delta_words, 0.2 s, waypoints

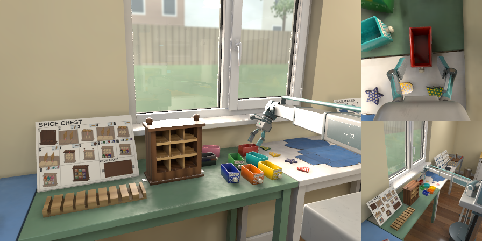R 421 453 1370, -48 87 -15, -30 0 95, 72. Base. Camera 1318, 0 23 97, 100 0 0

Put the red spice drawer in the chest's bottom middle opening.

R down 29 near 1
